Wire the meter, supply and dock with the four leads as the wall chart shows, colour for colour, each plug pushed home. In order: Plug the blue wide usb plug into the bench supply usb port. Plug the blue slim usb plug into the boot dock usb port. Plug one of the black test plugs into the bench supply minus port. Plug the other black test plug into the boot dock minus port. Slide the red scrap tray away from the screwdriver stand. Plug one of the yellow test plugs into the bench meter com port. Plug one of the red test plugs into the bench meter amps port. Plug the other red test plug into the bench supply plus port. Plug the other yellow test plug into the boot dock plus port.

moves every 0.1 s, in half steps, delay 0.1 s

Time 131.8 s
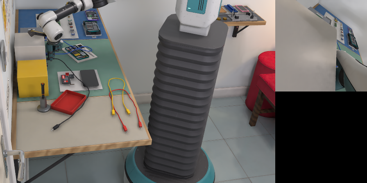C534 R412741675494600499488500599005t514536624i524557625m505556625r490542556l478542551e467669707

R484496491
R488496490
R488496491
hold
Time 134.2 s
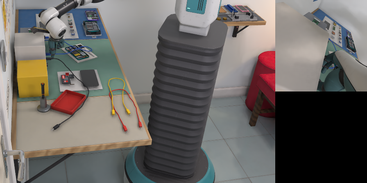C534 R416734674493600503482496598025t515527624i524566625m506566625r490541566l479539560e465663710

R577468449504466501500
R568488441496468501500
R550498450491476503500
R527500469492488503500
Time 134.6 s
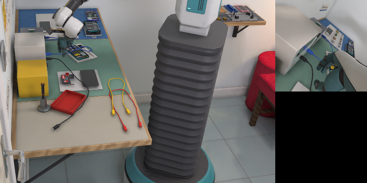C534 R429729665491600503462493592024t515527624i524566625m506566625r490541566l479539560e464656711

hold
hold
hold
B502500504
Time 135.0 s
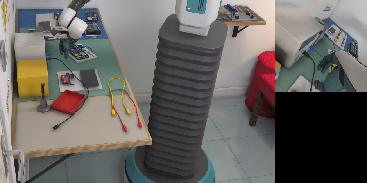C534 R431729663490599501459495591024t515527624i524566625m506566625r490541566l479539560e464658711

R504496499 B509501515
B519502530
B530504545
B538505557
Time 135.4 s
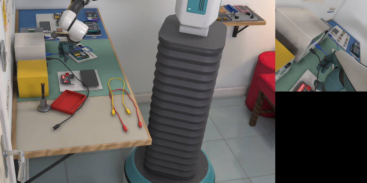C534 R432729650490599499454496589024t515527624i524566625m506566625r490541566l479539560e462658702

B543506567
B545506571
B546506572
B544506568
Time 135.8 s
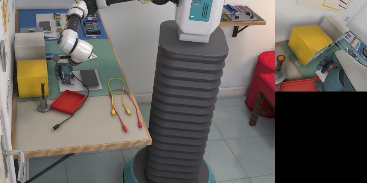C534 R438729600490600498438495578024t515527624i524566625m506566625r490541566l479539560e459658662

R503496503 B538506560
B530505548
B522503535
B511501518
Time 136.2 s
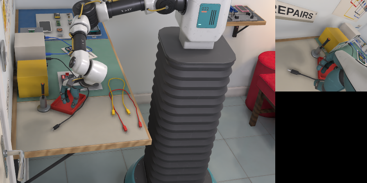C534 R452729561490599497426495567024t515527624i524566625m506566625r490541566l479539560e462657623

hold
hold
hold
hold
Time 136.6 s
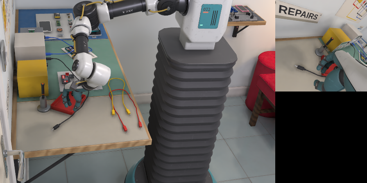C534 R454729559491599496424495565024t515527624i524566625m506566625r490541566l479539560e463656616

hold
hold
hold
hold
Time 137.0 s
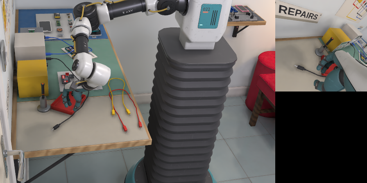C534 R454729558491599496424495565024t515527624i524566625m506566625r490541566l479539560e463658616

hold
R478502499
R454510497500498500500
R433528497500496500500
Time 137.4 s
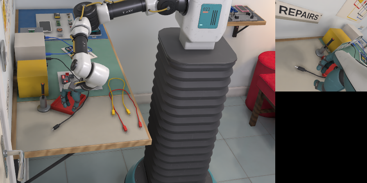C534 R451730558491599496424495565024t515527624i524566625m506566625r490541566l479539560e463658616

R431544497497496499500
R453550498
R480544499497498499500
R500526500
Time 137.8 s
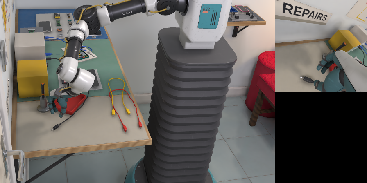C534 R439739557492600495423497564024t515527624i524566625m506566625r490541566l479539560e464661617

R503508501
R503498501
hold
hold
R502516499
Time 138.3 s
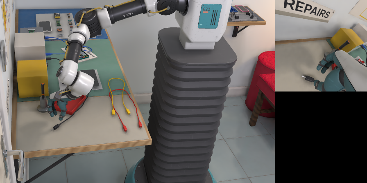C534 R439741557492600495422497563024t515527624i524566625m506566625r490541566l479539560e465665617

R504536499498500501500
R504548499
R502540499
R502530499
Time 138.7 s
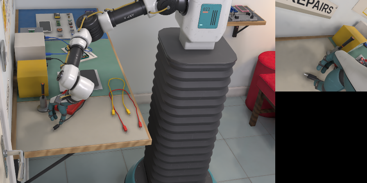C534 R440747557492600494423498563024t515527624i524566625m506566625r490541566l479539560e467671618

R502518499
R503508501
hold
Rt500505500i500495500m500496500
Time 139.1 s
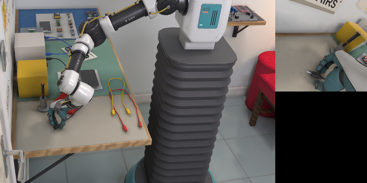C534 R439752557492599494422498563024t515528624i524566625m506566625r490541566l479539560e469675618

hold
Ri500495500m500496500
Rt500505500i500495500m500496500
Rt500505500i500495500m500496500
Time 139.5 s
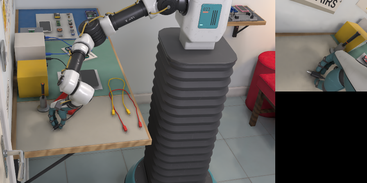C534 R440752557492599494422498563016t515531625i524562625m506563625r490541566l479539560e469675618

Rt500505500i500494500m500496500
Rt500506500i500494500m500496501
Rt500502499i499499499m500496500
Ri499500499m500495500
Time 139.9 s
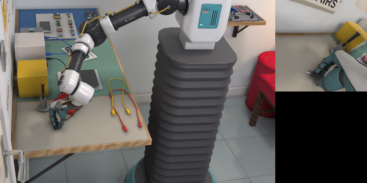C534 R440752557492599494422498563009t515534625i525557626m506558625r490541566l479539560e469675618

Rt501508498i499495499m500498499
R504500499t502518495i498490498m500495498r500500498l500500498
Rt502526491i497486496m499492496r500500497
Rt503528489i497485494m499490495l501500497
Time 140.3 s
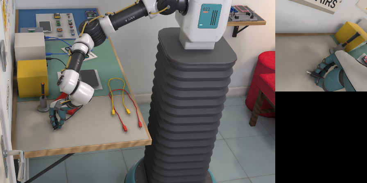C534 R439752557492599494422497563007t515534625i524556626m506556625r490541566l479539559e469675618

Rm499489494r500500497l501501497
Rr500500497
Rl500500498
Rr500500497l500500498
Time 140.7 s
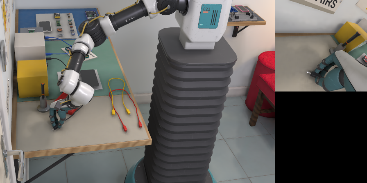C534 R439752557492599494423497563005t515536625i526555626m506556625r490540561l479540556e469675618

hold
R508490504r500501497l500501498
R514474510501500502500
R533450516502502506500
R562424518501502508500r500501498l500501498
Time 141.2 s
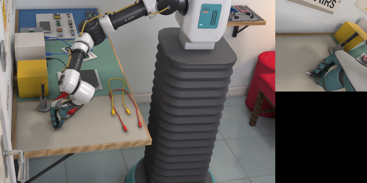C534 R440751558491599494423497563005t514536625i526555626m506556625r490541558l478540553e468673618

R590414521497502510500
R607416521493502509500
R607430519490500508500
R592444514485500505500
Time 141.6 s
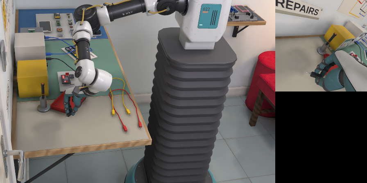C534 R456736562485599492424494564005t514536625i526555626m506556625r490542556l478541551e463660618

R563464509488500502500
R532482506494500500500r500501499
R511494500
R504496499500500500500
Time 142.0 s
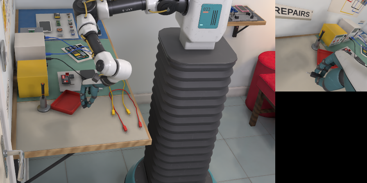C534 R468728564482597484424496564005t514536625i526555626m506556625r490542556l478541551e462652617

hold
hold
hold
B496499497
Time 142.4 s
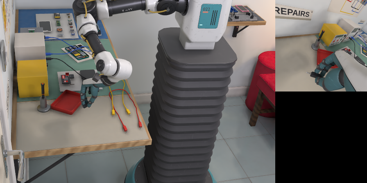C534 R469728564482597484424496564005t514536625i526555626m506556625r490543556l478541551e462653617

B489498493
B481496487
B473494482
B465493477
